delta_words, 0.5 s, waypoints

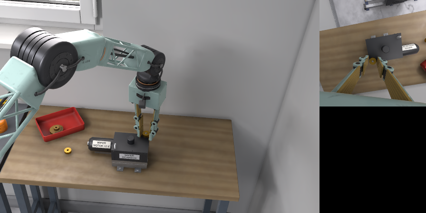R 1 1115 1138, 0 100 0, -93 0 37, 36. Camera 1237, 3 65 76, 100 -5 0

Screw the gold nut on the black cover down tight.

R right 1 up 2 away 1 ccw 17
